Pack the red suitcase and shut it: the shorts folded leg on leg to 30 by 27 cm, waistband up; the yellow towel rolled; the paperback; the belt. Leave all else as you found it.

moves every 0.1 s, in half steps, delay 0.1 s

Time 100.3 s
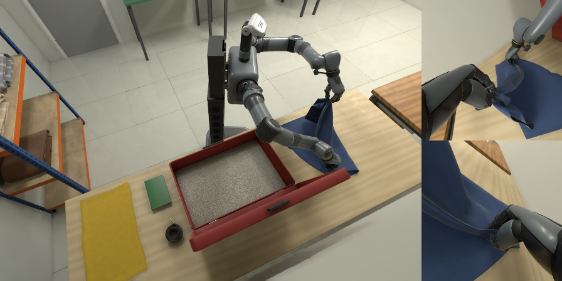C558 R661785382500600500600500498000t516543622i524557625m506557624r487552621e558694383 L659726455500600500451500587000t518455620i525440625m506441625r487447621e629708559

hold
L500500500
L499500501
hold
hold
R506494500
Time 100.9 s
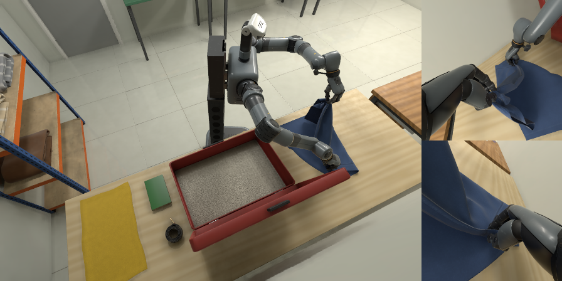C558 R661785381500600500600500498000t516543622i524557625m506557624r487552621e558694383 L659726455500600500452500588000t518455620i525440625m506441625r487447621e629708559

R511488497 L499500501
R520480495 L499502501
R526476495 L497502503
R528474495 L497504503
R528474495 L497504503
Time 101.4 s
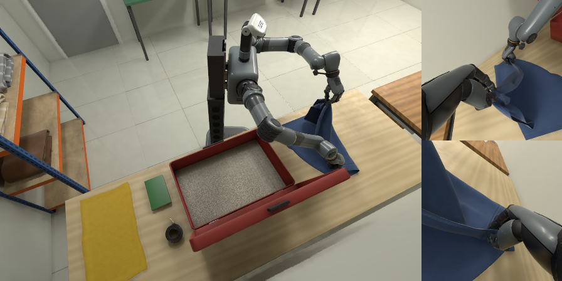C558 R666780380500600500600500498000t516543622i524557625m506557624r487552621e561693383 L659727455500600500452500588000t518455620i525440625m506441625r487447621e629709560

R530472494 L497504503500502500500
R529472492500498500500 L496502504
R527474494 L494504503
R528474495 L494504503
R528474495 L494506503
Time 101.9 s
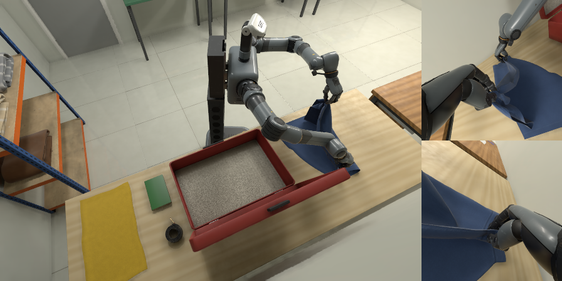C558 R674773379500600500600500499000t516543622i524557625m506557624r487552621e566693384 L658728455500600500452500588000t518455620i525440625m506441625r487447621e629710561

R530474494 L494506503
R531472495 L494506503
R534468492 L493506501500502500500
R536468494 L490506501
R538468494 L489506500
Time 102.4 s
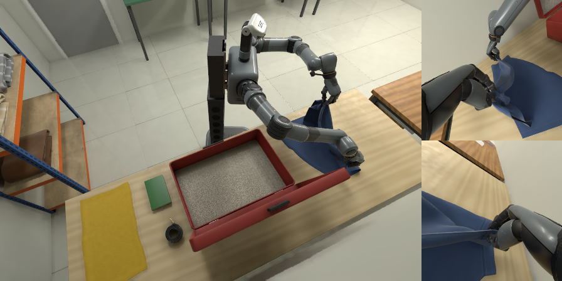C558 R684765377500600501600500499000t516543622i524557625m506557624r487552621e572693386 L656730456500600500453500588000t518455620i525440625m506441625r487447621e629711562

R537468492 L487508498
R536468494 L484508498
R531472495 L483508497500502500500
R527476496e529496514 L484510498
R520482495 L483512497
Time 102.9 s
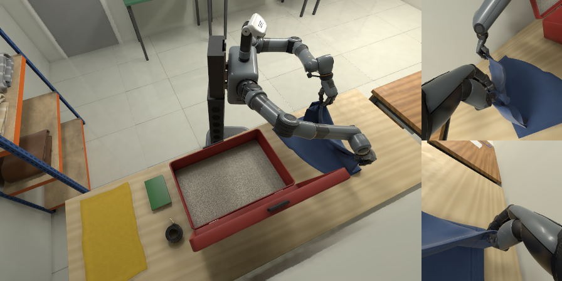C558 R692758375500600501600500499000t516543622i524557625m506557624r487552621e581693389 L652732455500600500454500589000t518455620i525440625m506441625r487447621e629712562

R514488498 L483510497
R506496497499498501500 L480510497500502500500
R502498496499494499500 L480512497
R500498497499494499500 L479514495
R500498497500496500500 L478516494
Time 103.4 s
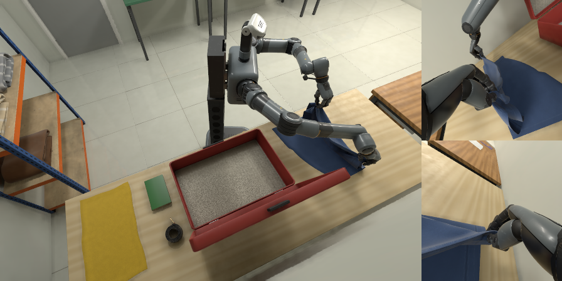C558 R694757374500600500600500502000t516543622i524557625m506557624r487552621e583694391 L647736454500600500454500589000t518455620i525440625m506441625r487447621e629714562

R500500497500494500500 L475518494500502500500
R496502496500494500500 L475518494
R496502496500494500500 L473518492
R494502494500496500500 L472520491
R493506496500496500500 L472522491500502500500
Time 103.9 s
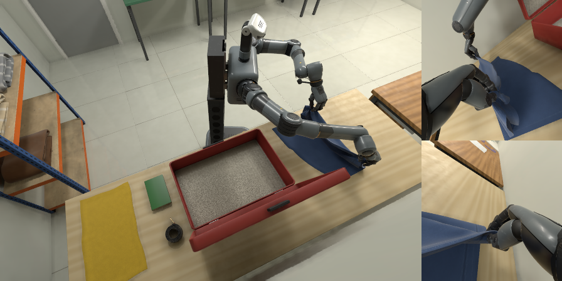C558 R693757373500600500600500507000t516543622i524557625m506557624r487552621e583695390 L640741452501600500455500589000t518455620i525440625m506441625r487447621e629717561

R492508494500494500500 L469524491
R490508493500494500500 L468524489
R488508490500494500500 L465526489
R485510490500494500500 L465524489500502500500
R483514488500494500500 L464526488
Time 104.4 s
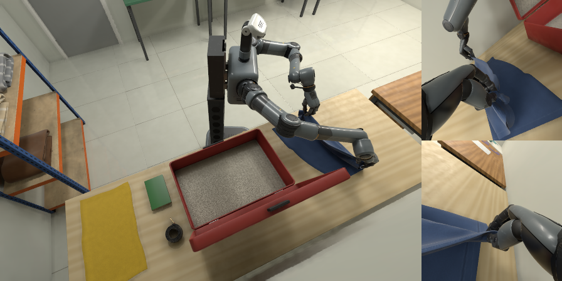C558 R690760371500600500599500512000t516543622i524557625m506557624r487552621e581696389 L632748449500600500456500590000t518455620i525440625m506441625r487447621e628721559

R483518488 L462528486
R481518485500496500500 L464528488
R483516488500496500500 L468524489
R486512491500496500500 L476518492500502500500e499502490
L489508497
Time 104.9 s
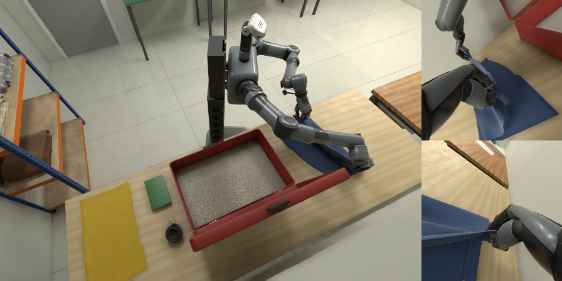C558 R686765368500600500599500516000t516543622i524557625m506557624r487552621e579697388 L623754446500600500457500590000t518455620i525440625m506441625r487447621e627724556

R497502500
hold
hold
R499498499
hold
hold
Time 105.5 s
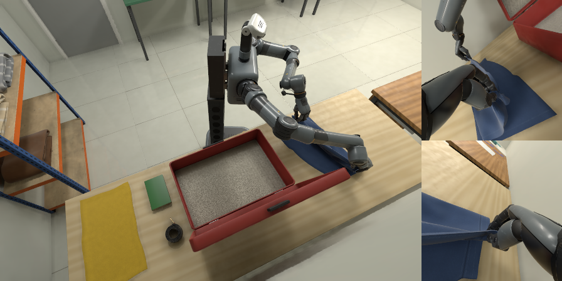C558 R686765368500600500599500516000t516543622i524557625m506557624r487552621e579697388 L623755446500600500457500590000t518455620i525440625m506441625r487447621e627724556

hold
R497502500 L496506498
R494506497500498500500 L490512495
R489512494500496500500 L483520494
R485516493500494500500 L480524494501502501500
R482518492 L480528494
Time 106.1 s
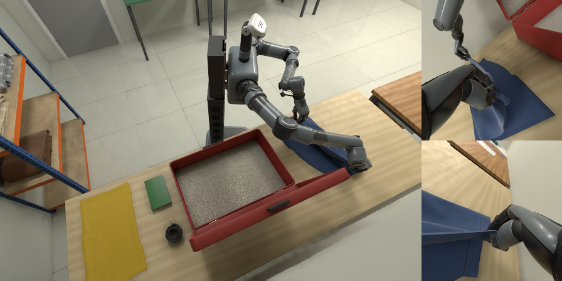C558 R684767367500600500598500518000t516543622i524557625m506557624r487552621e578698387 L620758445500600500457500591000t518455620i525440625m506441625r487447621e627726555

R485516493500496500500 L480530494500502500500
R485518493500494500500 L480528494
R486518494503494500500 L479528495500502500500
R486518494501496501500 L480528494
R486518494500496500500 L480530494500502500500
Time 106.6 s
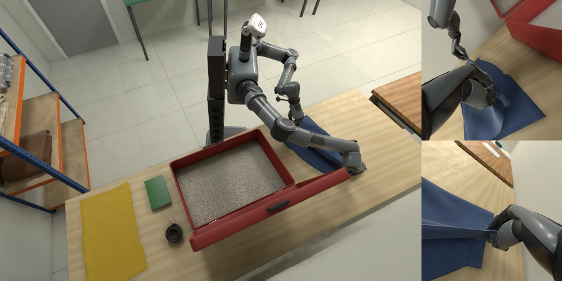C558 R679772365500600500597500523000t516543621i524557625m506557624r487552621e576700386 L614767443500600500459500591000t518455620i525440625m506441625r487447621e626730553

R486518494500494500500 L482530495
R486520494500494500500 L482530495500502500500
R489520494500496500500 L483530494
R489520494500496500500 L483530494
R489518494500494500500 L482530495500502500500
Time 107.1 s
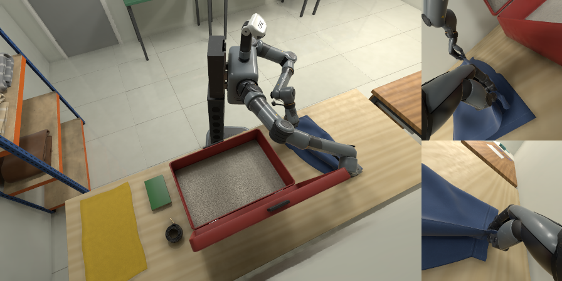C558 R676778363500600500596500528000t516543621i524557625m506557624r487552621e575702385 L610775441500600500460500592000t518455620i525440625m506441625r487447621e624734551

R487520495500494500500 L482530495
R487520495500494500500 L482530495
R490520495 L483530497
R493516496500496500500 L486526497500502500500e496506496
R494510497 L490518498
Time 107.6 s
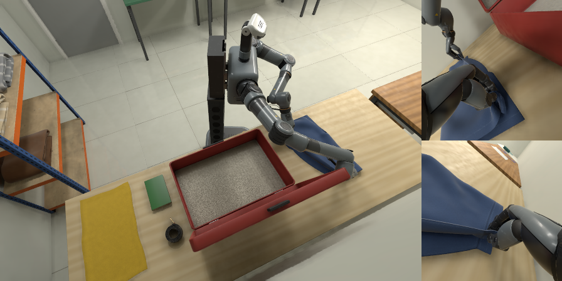C558 R673783362500600500595500532000t516543621i524557625m506557624r487552621e575704385 L606783440500600500462500592000t518455620i525440625m506441625r487447621e622738550

R496506498 L496508498
hold
hold
R497500497 L497502503
R496500496t503519491i499485494m500493497r500501500 L494506506t502484492i499516493m500508496r500498500
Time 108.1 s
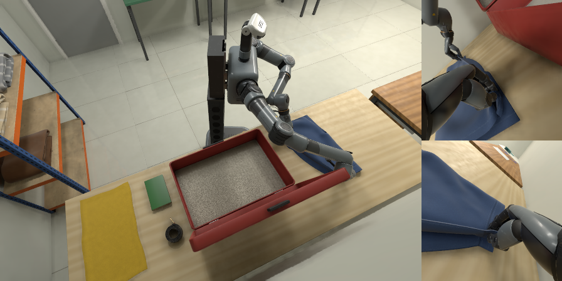C558 R672784361500600500595500533000t516543621i524557625m506557624r487552621e575705385 L605784440500600500462500592000t518455620i525440625m506441625r487447621e622738549

R494500494t501503499i500496498m500500499r499506500 L494506506t500499499i500506497m500502498r499494500
R493500496t500493502i500501500m500502501r499507500 L494504506t499510503i500501500m500499500r499493500
R493502496t500485502i501508500m500508501r499507499 L493502507t499517503i500495500m500495500r499492500
R494502497t501489502i500504500m500503501r500504500 L493500507t499514503i500497500m500498500r500496500
R493500498t500489500i501507500m500507500r499508500 L494500506t500517501i501492500m500492500r499492500
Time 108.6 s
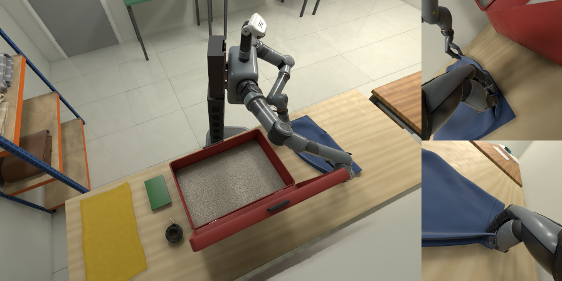C558 R671785360500600500595500533015t517531624i525562624m506563625r486560620e574705385 L603785441500600500462500592015t517469623i525437625m506436625r486438621e622739551

R492500497t500498500i500502500m500501500r500504500 L494500506t500504500i500498500m500497499r500497500
R492500497t500494500i501506500m500506500r499508500 L494500506t500505500i501494500m500492499r499493500
R492500497t500498500i500502500m500502500r500503500 L494500506t500499500i500498500m500498500r500497500
R492500497t500493500i501507500m500507500r499508500 L496500507t500505500i501493500m500495500r499493500
R492500497t500498500i500502500m500501500r500502500 L496500507t500502500i500497500m500499501r500497500
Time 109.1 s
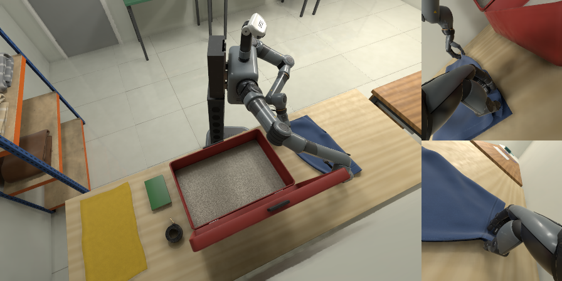C558 R668785359500600500595500533030t517524624i526570624m506570625r485570621e572704384 L602785443500600500462500592032t517477624i526429625m506428624r485429621e622739552

R492500497t500494500i501507500m500506500r499506500 L494500506t500507500i501493500m500494500r499493500
R492500497t500498500i500502500m500501500r500501500 L496500504t500502500i500498500m500498500r500498500
R490500498t500493500i501507500m500507500r499507500 L497500503t500506500i501494500m500493500r499494500
R490500498t500498500i500501500m500502500r500502500 L497500503t500502500i500499500m500498500r500499500
R492500497t500495500i500505500m500505500r500505500 Lt500504500i500497500m500497500r500496500
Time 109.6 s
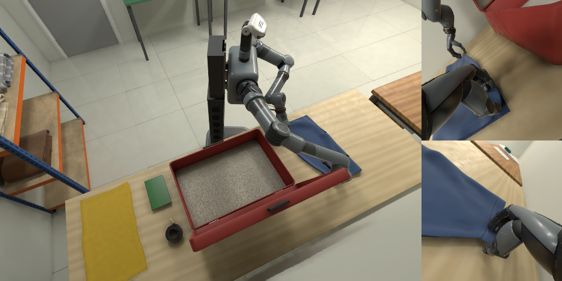C558 R666785358500600500595500533041t517518624i526576625m506576625r485576621e570704384 L601785444500600500462500592043t517483624i526424625m506422625r485423621e622740552

R492498497t500498500i500501500m500501500r500501500 L499498501r500498500
R492498497t500497500i500503500m500503500r500503500 L499498501i500498500
R492500497 Lt500502500i500498500r500499500
R492500497t500498500r500502500 L499498501r500499500
R492498497i500501500 Lm500499500
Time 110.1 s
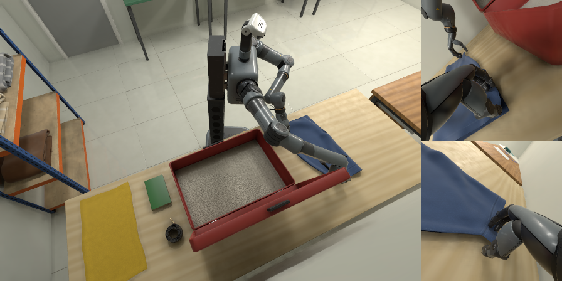C558 R664785357500600500595500533047t516515624i526579625m506579625r485579621e569703383 L600785444500600500462500592048t517485624i526421625m506421625r485421621e622740552

R492496497i500501500r500501500 Lr500499500
R492498497t500499500i500501500m500501499r500501500 L499498501t500501500i500499500r500499500
R492498497
R493498496m500501500 L499498499
R494498497
